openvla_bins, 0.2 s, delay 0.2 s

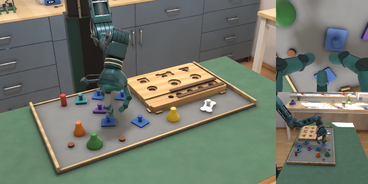R -82 60 1115, 2 86 51, 32 -48 81, 27, tips 0 -22 152, 19 11 152, -19 11 152. Base. Camera 699, -2 -86 -50

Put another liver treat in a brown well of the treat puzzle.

96 141 110 129 125 126 48 128 128 128 128 128 128 128 128 128 128 128 128
